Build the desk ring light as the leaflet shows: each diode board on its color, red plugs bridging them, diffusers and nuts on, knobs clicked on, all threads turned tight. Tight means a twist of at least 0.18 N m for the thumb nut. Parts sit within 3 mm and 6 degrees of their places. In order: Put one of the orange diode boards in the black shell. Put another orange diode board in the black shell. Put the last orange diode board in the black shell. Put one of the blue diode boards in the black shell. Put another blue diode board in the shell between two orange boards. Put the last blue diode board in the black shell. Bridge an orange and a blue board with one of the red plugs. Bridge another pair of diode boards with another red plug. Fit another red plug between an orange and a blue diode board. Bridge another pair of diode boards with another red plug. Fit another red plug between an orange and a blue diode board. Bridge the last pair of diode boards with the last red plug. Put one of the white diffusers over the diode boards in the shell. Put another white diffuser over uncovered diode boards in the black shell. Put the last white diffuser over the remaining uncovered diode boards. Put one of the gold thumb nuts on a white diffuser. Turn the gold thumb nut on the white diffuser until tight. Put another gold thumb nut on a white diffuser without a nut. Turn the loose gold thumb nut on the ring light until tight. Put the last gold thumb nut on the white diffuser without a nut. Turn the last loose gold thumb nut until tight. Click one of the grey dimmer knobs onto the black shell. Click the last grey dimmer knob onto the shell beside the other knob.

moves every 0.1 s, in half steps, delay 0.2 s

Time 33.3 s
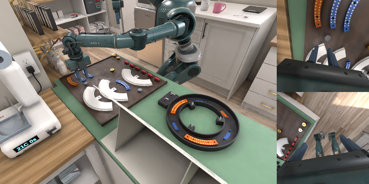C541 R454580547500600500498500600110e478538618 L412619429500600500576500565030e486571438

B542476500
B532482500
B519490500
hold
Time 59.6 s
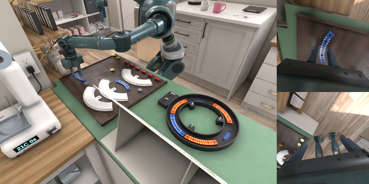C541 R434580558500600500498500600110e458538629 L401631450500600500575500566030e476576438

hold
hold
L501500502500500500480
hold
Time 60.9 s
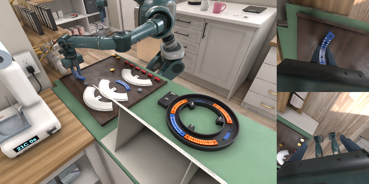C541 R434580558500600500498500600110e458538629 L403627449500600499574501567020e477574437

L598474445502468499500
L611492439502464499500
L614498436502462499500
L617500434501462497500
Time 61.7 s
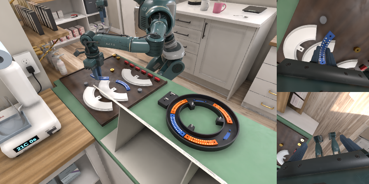C541 R434580558500600500498500600110e458538629 L446619424500600500533500594020e520574419

Re500500500 L610498427499462498500e603510509
L609498425499462498500e595514515
L606500425500462500500e586512519
L608500421500462500500e582508524
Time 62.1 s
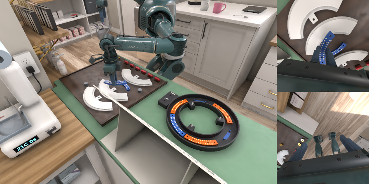C541 R434580558500600500498500600110e458538629 L469619409500600500506500600020e543575420

L605498420500462500500e566504522
L603496420499462498500e554506521
L605498416499462498500
L602498415500462500500
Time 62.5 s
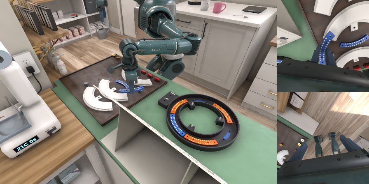C541 R434580558500600500498500600110e458538629 L494619390500600500474500597020e558577425

L603498413499462498500
L599498415499464498500
L600496412497462499500
L594496418497464499500
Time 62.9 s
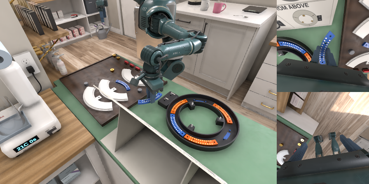C541 R434580558500600500498500600110e458538629 L513618374500600501452499588020e564576428

L584498428499468498500
L560498446499478498500
L535498466497486499500
L515498483
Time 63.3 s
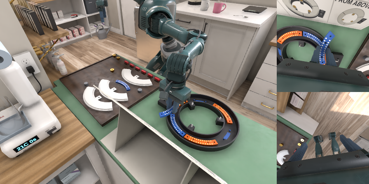C541 R434580558500600500498500600110e458538629 L531618358500600501432499573020e561574427

hold
hold
hold
hold
hold
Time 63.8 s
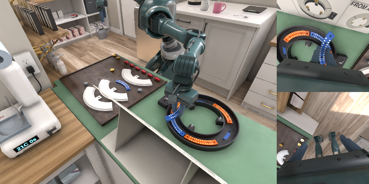C541 R434580558500600500498500600110e458538629 L533618357500600500431500572020e561574426

B497501500
B488505500
B474510500
B461515500
B451519500
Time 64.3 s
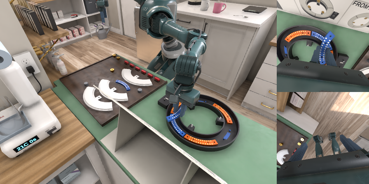C541 R438580556500600500498500600110e463538627 L537618355500600500431500572020e566574424

B445522500
B442523500
B444522500
L500500500 B449519500
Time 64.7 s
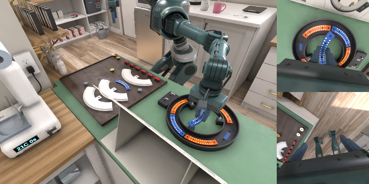C541 R461580548500600500498500600110e486538619 L560618347500600500431500572020e588574416

B458516500
B470512500
B483507500
hold
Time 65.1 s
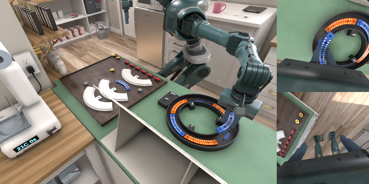C541 R481580541499600500498500600110e504538612 L579618340499600500431500572020e607574410

hold
hold
hold
hold
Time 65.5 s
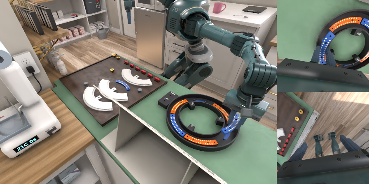C541 R481580541500600500498500600110e506538611 L580618340500600500431500572020e608574409

hold
hold
L500508500
L500518500
L500532500
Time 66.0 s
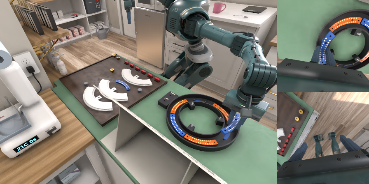C541 R481580541500600500498500600110e506538611 L580619340500600500431500572020e608574409

L500540500
L500536500
L500524500
L500512500
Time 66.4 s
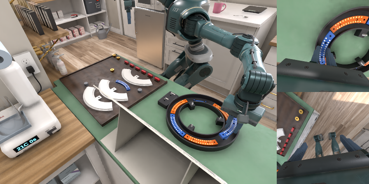C541 R482580540500600500498500600110e506538611 L580626340500600500431500572020e609576409

hold
hold
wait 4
L499504503
L501510504501500497500
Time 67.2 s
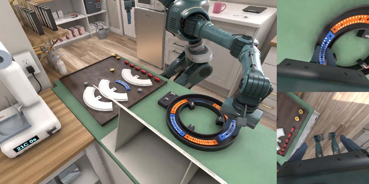C541 R482580541500600500498500600110e506538611 L580627340500600500431500572020e609577409

L499518503
L500524500
L500524500
L500518500
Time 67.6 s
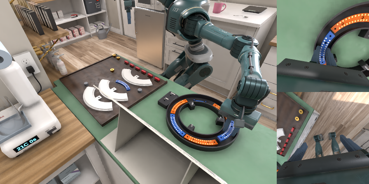C541 R482580541500600500498500600110e506538611 L580631340501600500431501572020e609578410

L500514500
L500512500
L500508500
hold
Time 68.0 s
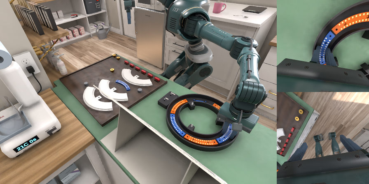C541 R482580541500600500498500600110e506538611 L580634340501600500431501572020e609579410

hold
L500500500
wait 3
L500502500500500500510
L500502500500500500505
hold
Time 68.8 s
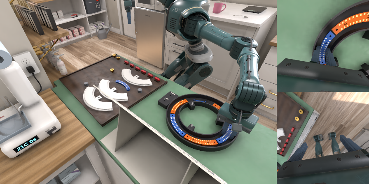C541 R482580541500600500498500600110e506538611 L580634340501600500431501572021e609579410

hold
hold
hold
L500486500
L498468501
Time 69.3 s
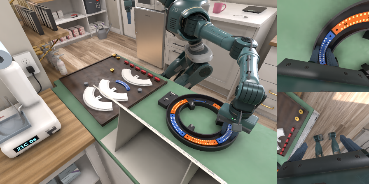C541 R482580541500600500498500600110e506538611 L580635340501600500431501572025e609579410

L493446507500504500500
L480434516500510500500
L448448541500522500500
L420472564501534502500
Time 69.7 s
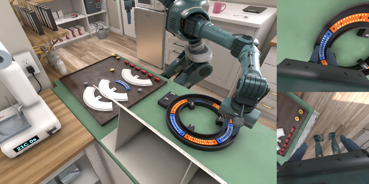C541 R482580540500600500498500600110e506538611 L578625342501600500433501575025e610576410

L405492577501540502500
L398500582501544502505
L397502583502544499500
L396502586502544499500e474506486
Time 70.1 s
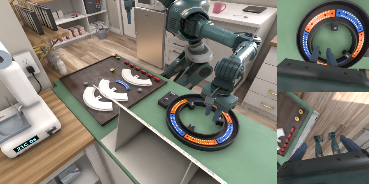C541 R482580541500600500498500600110e506538611 L560621356500600499456501590027e612575411

L398502585503544501500
L398502585501544502500
L398502585501544502500
L400500583503544501500
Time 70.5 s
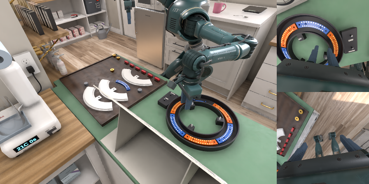C541 R482580541500600500498500600110e506538611 L539621374500600499487501599030e605576408

L400500581503544501500
L400500581501542502500
L398500582501542502500
L400500581500544500500
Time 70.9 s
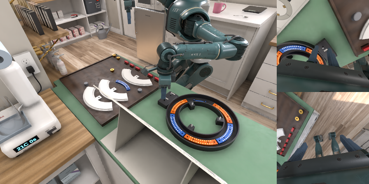C541 R482580540500600500498500600110e506538611 L517621392500600500519500598030e591574403

L400502581500544500500
L400500581501544502500
L402500580501542502500e397496505
Re500496500 L403502578500542500500e395490514
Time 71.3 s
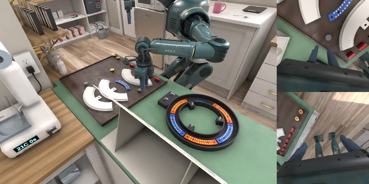C541 R482580540500600500498500600110e506538611 L496621409500600500549500587030e570574402

L408506575500540500500
L421510562501534502500
L448518541501522502500
L471520522501512502500
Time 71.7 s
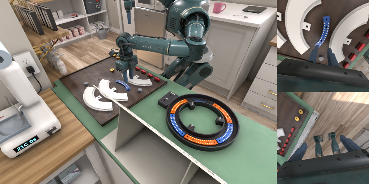C541 R481580541500600500498500600110e506537611 L477622425501600500572499570030e550573406

L490514510
hold
hold
hold
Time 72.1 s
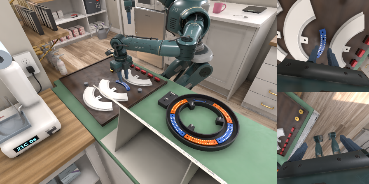C541 R482580540500600500498500600110e506537611 L473625428500600501575500566030e546574407

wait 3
L499508498
L499516498497500499500
L499524498
L500528500
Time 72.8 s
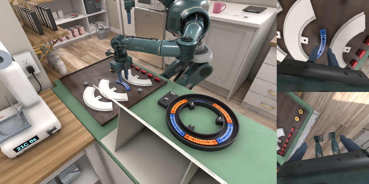C541 R482580540500600500498500600110e506537611 L473627427500600500575500566030e546574407

L499526498
L499522498
L500514500
L500508500
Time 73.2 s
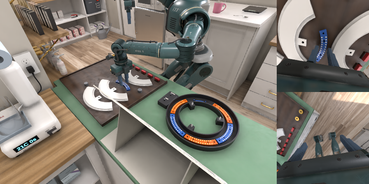C541 R482580540500600500498500600110e506537611 L473632427500600500575500566030e545575407

L500502500
hold
L500500500500500500480
hold
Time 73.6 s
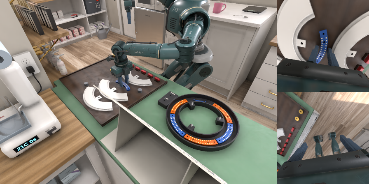C541 R482580541500600500498500600110e506537611 L473633427500600499575500566030e545576407

hold
hold
hold
hold
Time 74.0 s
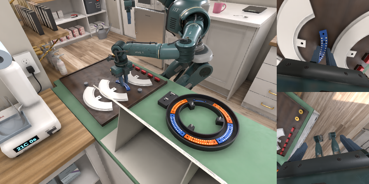C541 R482580541500600500498500600110e506537611 L473633427500600500575500566020e545576407

L500486500
L502470499
L514450495500498500500
L533440487500494500500
L563452476500490500500
L591472467500484500500
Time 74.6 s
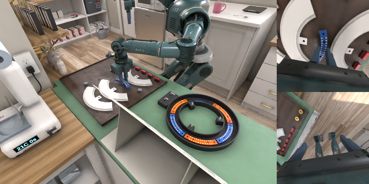C541 R481580541500600500498500600110e506537611 L475625427500600499575500567020e549574406

L608488460502482499500
L613496456502482499500
L613500456501480497500
L611500457501480497500e617506505
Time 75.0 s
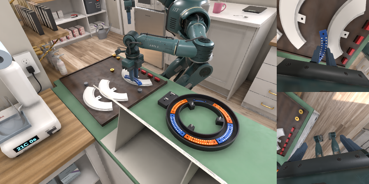C541 R482580540500600500498500600110e506537611 L494620419499600500567501575020e571574402

Re500502500 L614500458502480499500e619512515
L614500458500482500500e617514526
L615500455500480500500e611510535
L613502456499480498500e607510543
